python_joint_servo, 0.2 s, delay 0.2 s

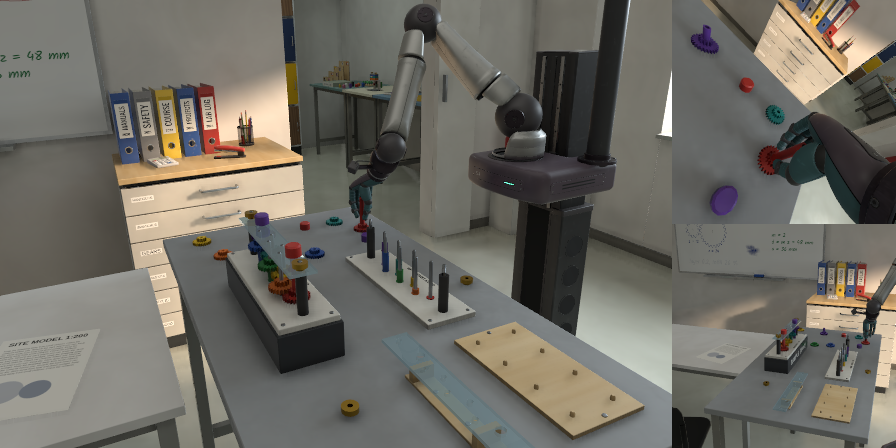R joints 53 48 38 122 77 -56 -36, 407 -222 47, 0 0 -100, 16 -99 0, 14, tips 15 32 124, 21 62 125, 4 61 125, -13 60 122, -28 62 109. Torso joints 753. Base. Camera 1060 1052 532, -39 -86 -34, -91 42 -4
arm.servo_j([0.920, 0.840, 0.663, 2.130, 1.344, -0.983, -0.626])
arm.gripper.move(0.014)
arm.move_thumb(0.015, 0.032, 0.124)
arm.move_index(0.021, 0.062, 0.125)
arm.move_middle(0.004, 0.061, 0.125)
arm.move_ring(-0.013, 0.060, 0.122)
arm.move_little(-0.028, 0.062, 0.109)
torso.move(0.753)
base.move(0.000, 0.000, 0.000)

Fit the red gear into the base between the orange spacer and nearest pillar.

arm.servo_j([0.920, 0.841, 0.663, 2.127, 1.345, -0.983, -0.629])
arm.gripper.move(0.004)
arm.move_thumb(0.015, 0.038, 0.124)
arm.move_index(0.021, 0.056, 0.125)
arm.move_middle(0.004, 0.056, 0.125)
arm.move_ring(-0.013, 0.057, 0.122)
arm.move_little(-0.028, 0.058, 0.109)
